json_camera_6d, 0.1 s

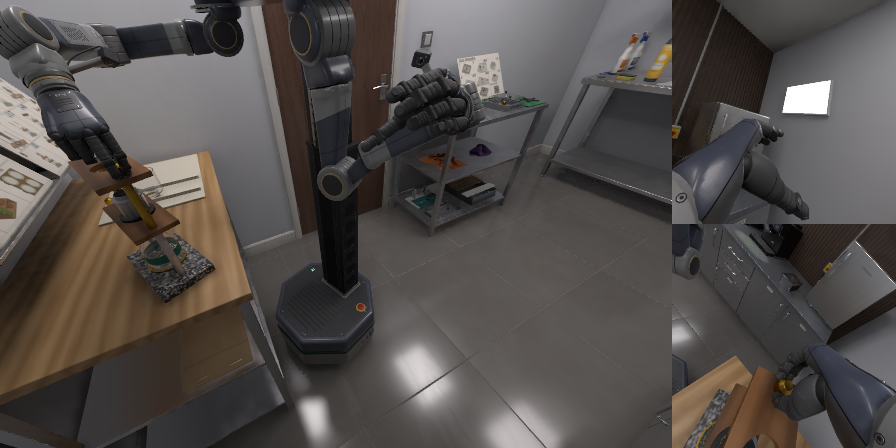R -420 -107 499, 5 78 62, 70 42 -58, 17, tips 15 32 124, 24 62 125, 6 66 125, -9 40 58, -21 40 53. L 55 -118 311, -84 52 -17, -14 9 99, 96, tips 15 12 123, 21 -106 124, 4 -106 125, -13 -107 122, -28 -104 102. Base. Camera 1385, -5 -78 -62
{"right": {"position": [-0.420, -0.107, 0.499], "rotation": [0.712, -0.467, 0.525, 0.701, 0.416, -0.579], "gripper": 0.017, "thumb": [0.015, 0.032, 0.124], "index": [0.024, 0.062, 0.125], "middle": [0.006, 0.066, 0.125], "ring": [-0.009, 0.040, 0.058], "little": [-0.021, 0.040, 0.053]}, "left": {"position": [0.055, -0.118, 0.311], "rotation": [-0.524, -0.852, -0.001, -0.142, 0.086, 0.986], "gripper": 0.096, "thumb": [0.015, 0.012, 0.123], "index": [0.021, -0.106, 0.124], "middle": [0.004, -0.106, 0.125], "ring": [-0.013, -0.107, 0.122], "little": [-0.028, -0.104, 0.102]}, "base": [0.000, 0.000, 0.000]}

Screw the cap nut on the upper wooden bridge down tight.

{"right": {"position": [-0.421, -0.106, 0.497], "rotation": [0.915, -0.288, 0.283, 0.400, 0.557, -0.728], "gripper": 0.003, "thumb": [0.016, 0.045, 0.120], "index": [0.023, 0.055, 0.123], "middle": [0.005, 0.057, 0.122], "ring": [-0.009, 0.041, 0.057], "little": [-0.021, 0.041, 0.052]}, "left": {"position": [0.055, -0.117, 0.311], "rotation": [-0.526, -0.850, 0.000, -0.140, 0.086, 0.986], "gripper": 0.096, "thumb": [0.015, 0.012, 0.123], "index": [0.021, -0.106, 0.124], "middle": [0.004, -0.106, 0.125], "ring": [-0.013, -0.107, 0.122], "little": [-0.028, -0.104, 0.102]}, "base": [0.000, 0.000, 0.000]}
